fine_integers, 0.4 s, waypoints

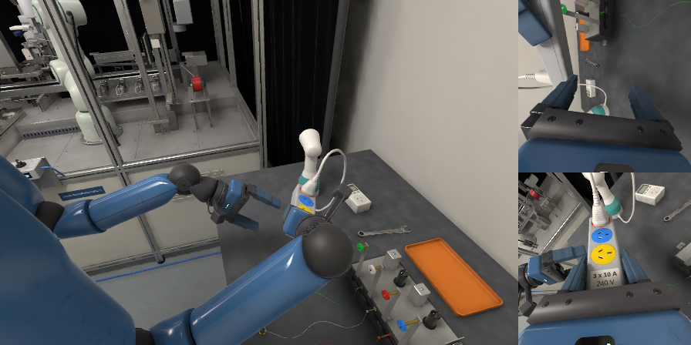R 501 -271 245, 64 51 -58, 36 -86 -36, 58. L 508 -157 179, 50 -66 -56, -34 45 -83, 94. Base. Camera 122 -463 695, 61 50 -61, 61 -79 -4
50103,-27098,24546,-24093,-2547,-10566,5796,50793,-15721,17908,-8033,24066,-12696,9370,0,0,0

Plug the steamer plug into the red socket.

50107,-27219,24568,-24010,-2537,-10665,4812,50797,-15826,17878,-8048,24083,-12665,9370,1226,-5917,887
